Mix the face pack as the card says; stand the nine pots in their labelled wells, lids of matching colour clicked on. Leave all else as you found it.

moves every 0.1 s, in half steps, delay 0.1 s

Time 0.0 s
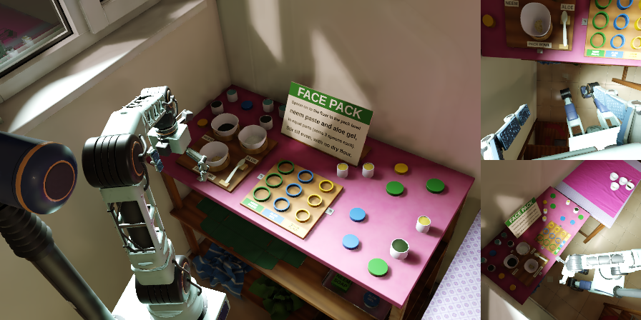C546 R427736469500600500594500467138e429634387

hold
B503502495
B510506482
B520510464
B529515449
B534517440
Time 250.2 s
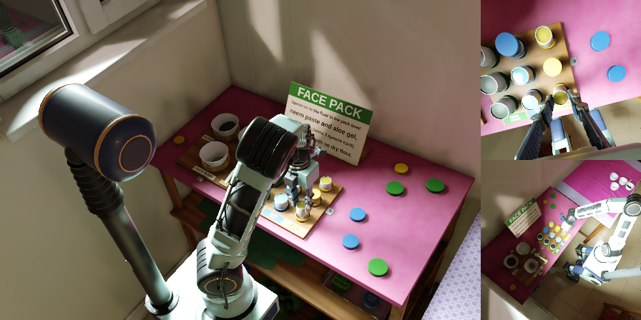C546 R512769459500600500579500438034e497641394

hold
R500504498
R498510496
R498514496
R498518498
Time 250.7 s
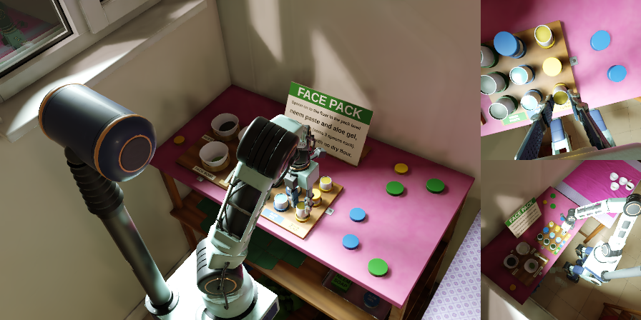C546 R512770458500600499579500438034e497641394

R498520500
R500520500
R500514500502500500510
hold
hold
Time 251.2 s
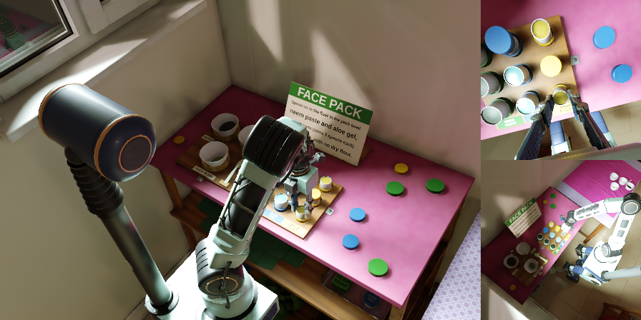C546 R512774458500600500579500438036e499643396

hold
R500492500
R500476500
R508452501
R524428501
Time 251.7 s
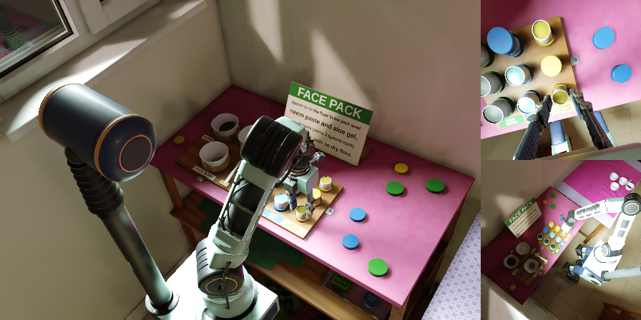C546 R512772458500600500579500438045e498642395

R550428498498500500523
R578452498e522506481
R599478499
R609492498
R609502498
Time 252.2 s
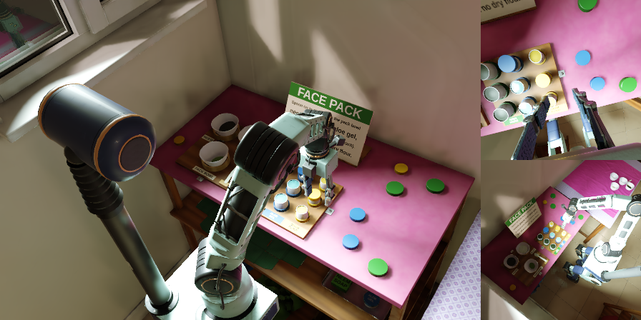C546 R528758458500600500579500438062e498641390

R607512498
R589534499
R558566498
R530574500e548536510
R510558501
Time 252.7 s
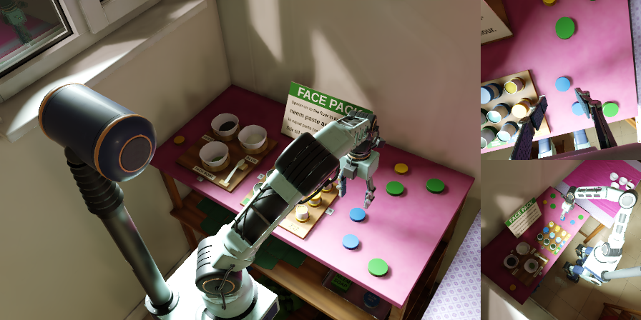C546 R553765458499600499579500438068e515652391

R500534500
hold
hold
hold
hold
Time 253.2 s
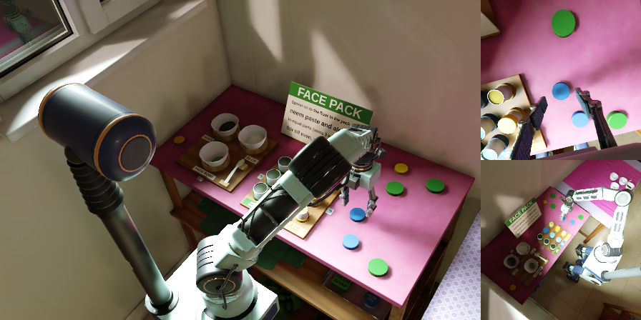C546 R554774458500600500579500438068e520655392

R500516500
R500530500
R502536500
R502532500
R500518500
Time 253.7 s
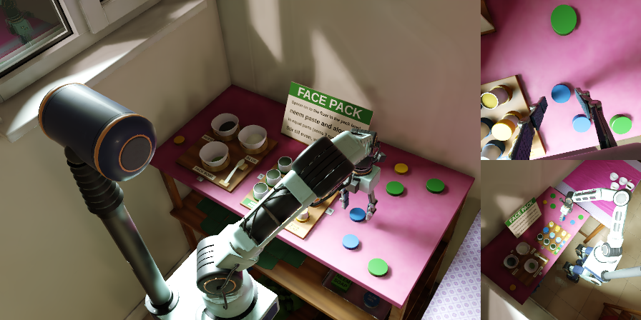C546 R554779458500600500579500438068e522657394

R500506500
hold
R500500500500500500471
hold
hold
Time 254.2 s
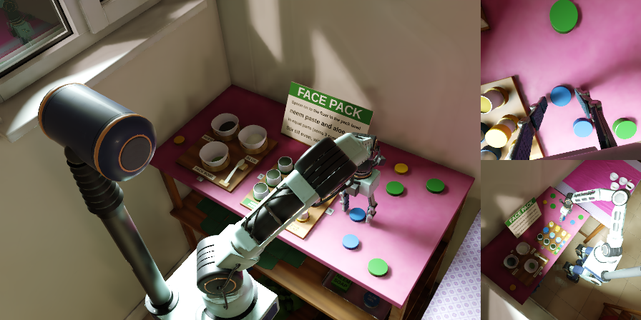C546 R554781458500600500579500438067e523658394

hold
hold
hold
R500498500
R500484500500500500490
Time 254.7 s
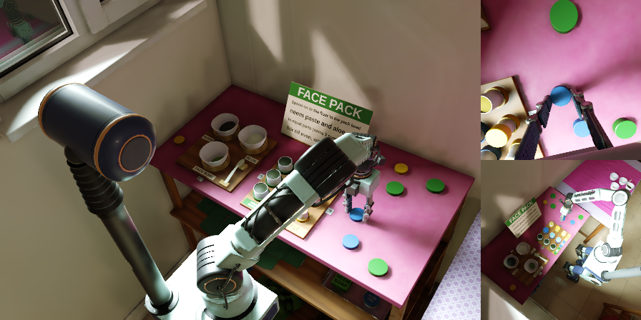C546 R554781458500600500579500438046e523658394

R496464501
R485436508
R470420518e460466489
R446428531e458468499
R423452544e459474513
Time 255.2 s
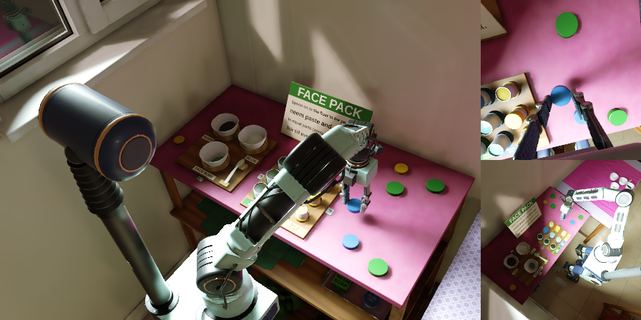C546 R551769460501600500579500438046e516652392

R410474554e465480527
R406492555e474486534
R405502557e478492535
R407506557e483498539
R408514554502500502500
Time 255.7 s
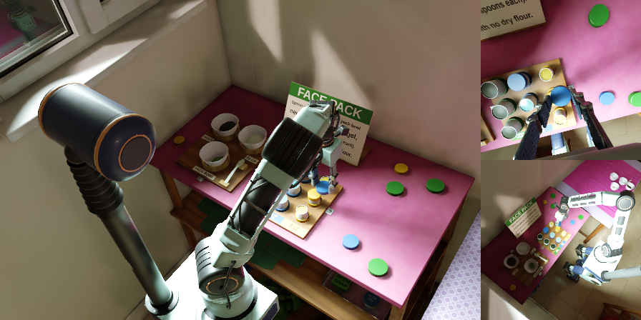C546 R527762473501600499579499438046e507648400

R416520549
R436518539
R459514524
R483506510
hold
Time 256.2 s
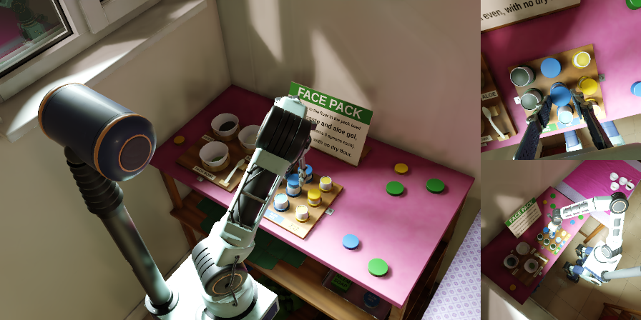C546 R508766484500600500579500438046e504649410

hold
R500500500
R500502500
R498506498
R498512496
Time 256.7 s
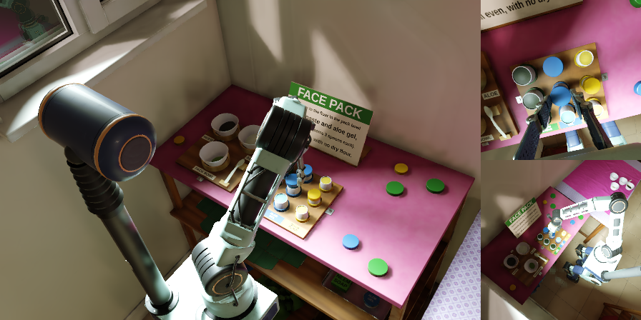C546 R507766485500600500579500438046e504649410

R498518496
R500520498
R500520500
R498524500
R500520500
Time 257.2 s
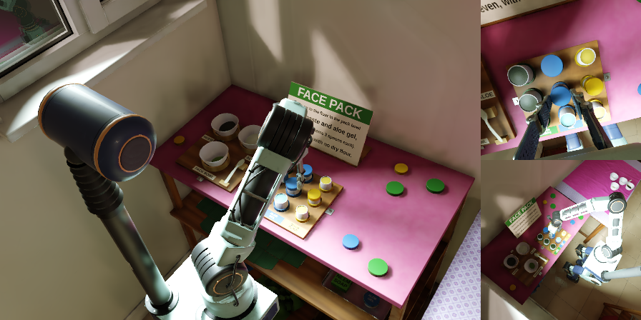C546 R507771484500600500579500438046e505650412

R500524500
R500526500
hold
hold
R500514498
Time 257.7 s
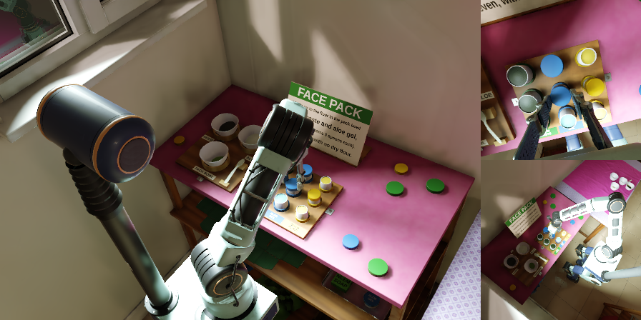C546 R507771484500600500579500438046e506650413

R500504498500500500511e505502495
Re506502497
R500502500
hold
R500494500
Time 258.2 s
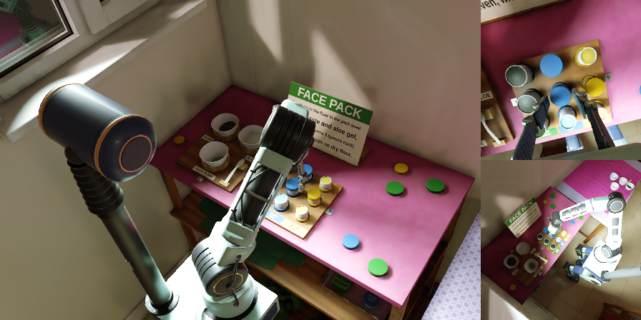C546 R507772484500600500579500438057e506650412

R502482500
R506470501500500500505
R535464508502500500500
R568468511504500498500
R595480516503500496500
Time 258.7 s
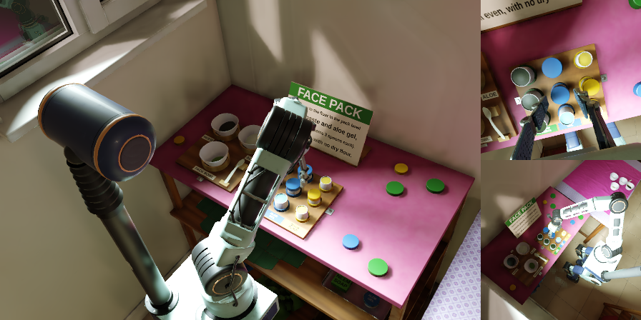C546 R510766485501600501579500439062e505649409

R603494517503500496500
R608500520505500495500e544530498
R607500518507500495500
R607500518507500495500
R608500520505500495500
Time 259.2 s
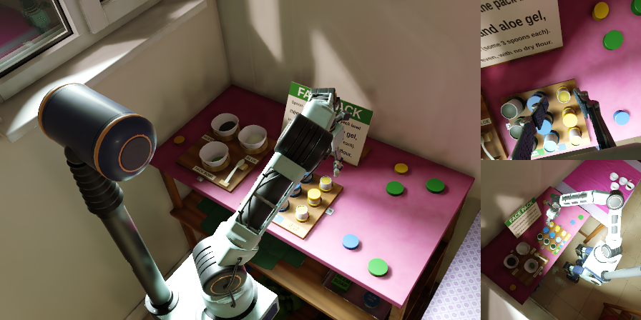C546 R537763490504600505579500439062e515655409

R608500520505500493500
R608500520507500493500
R605500519507500493500
R607500518507500493500e538550513
R608500520507500493500e541558517
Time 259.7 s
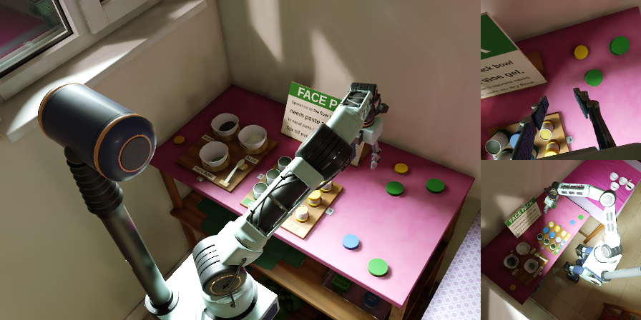C546 R567763495508599511579500439062e525666412

R606504521
R593522520505500495500
R577542516505500495500
R548546510
R517538506503500496500
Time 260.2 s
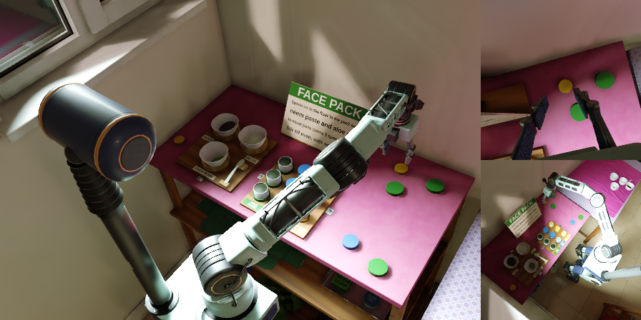C546 R593768500511598515579501439062e535684419

R501520504
R500506500
hold
hold
R502514500
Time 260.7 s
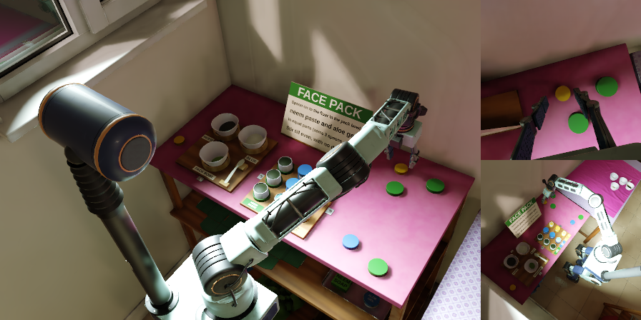C546 R596773501513598517579500439062e536687419

R504530499
R504538499
R504532499
R502518500
hold
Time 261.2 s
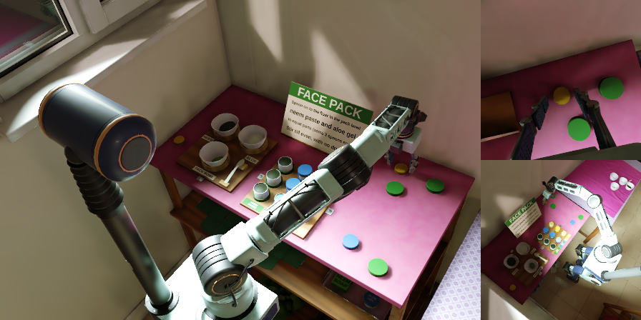C546 R596780501513598517579500439062e537690420

hold
R500500500500500500471
hold
hold
hold
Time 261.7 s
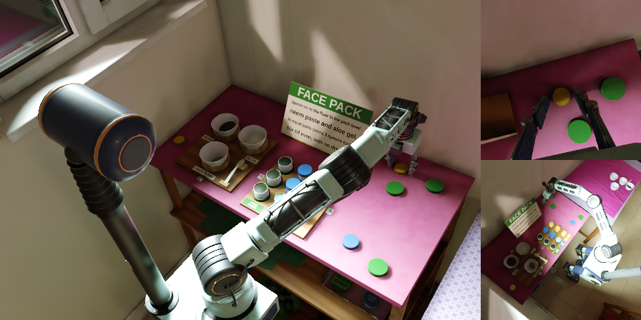C546 R596781501513598517579500439054e537691420

hold
hold
R500500500
R500488500
R496468499
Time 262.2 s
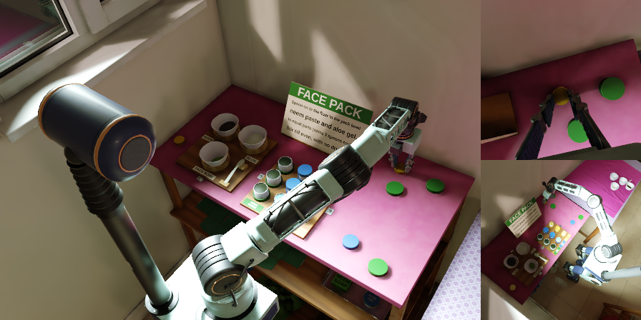C546 R596780501513598517579500439033e537690420

R481440496
R464426491e483444476
R438438486e477432465
R415460479
R400482477
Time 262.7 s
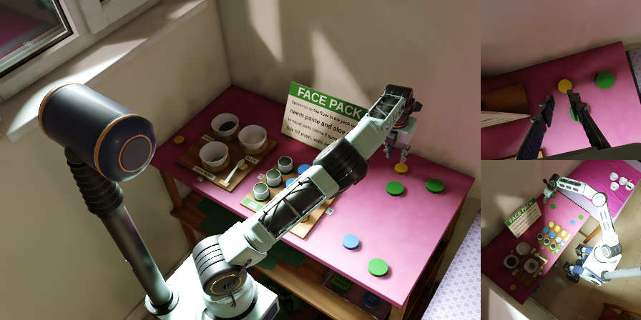C546 R589766499513598517579500438033e533678414

R398496477
R396502477
R396502477
R396502477e457452479
R398504477498500502500e457458483
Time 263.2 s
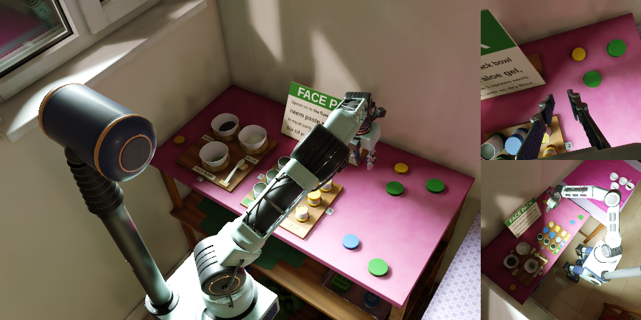C546 R561764492514598517579500438033e520659406

R402506476e454462488
R406508478e455466492
R429508483e467476496
R456508490
R479504497
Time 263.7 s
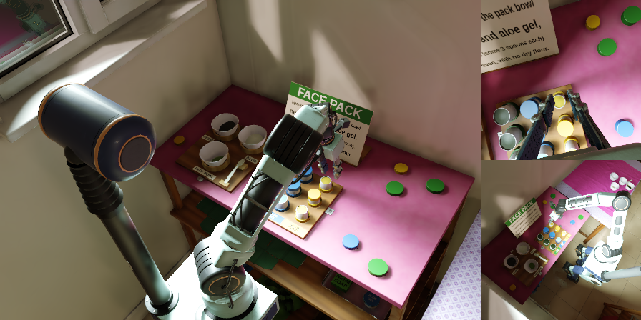C546 R536765486514598517579500438033e508649403

hold
hold
R500502500
R500498500
R500486500
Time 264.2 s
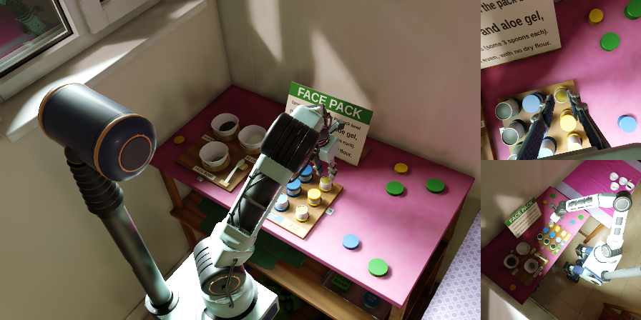C546 R533766486513598516579500438033e507648403

R506472501500500500529
R531464508
R560464514
R583478519
R596492522
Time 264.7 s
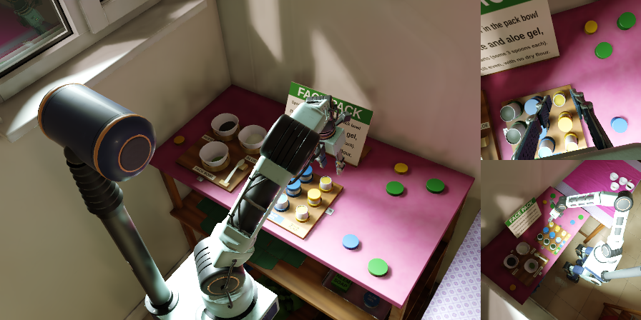C546 R540759488513598516579500438053e508648402

R602500523e558548515
R600502523e557552517
R602500523
R600500525
R600500523
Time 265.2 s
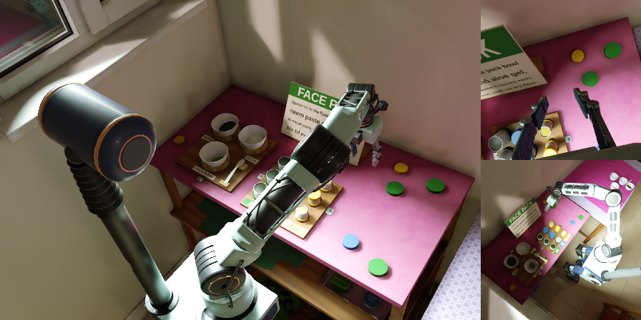C546 R567758494512598516579500439062e523662406

R598502524
R598510524
R590526523
R561554516
R531574508
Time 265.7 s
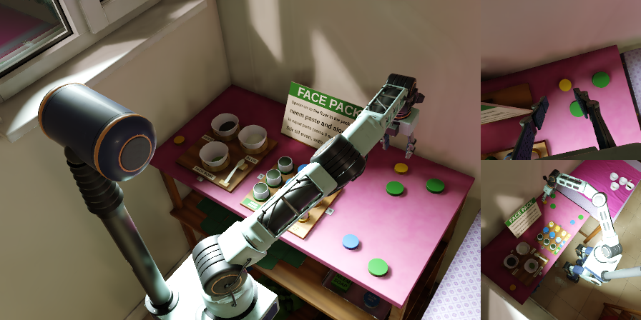C546 R593761500512598516579501439062e533681418

R513566504
R504544501e510518497
R500518502
hold
hold
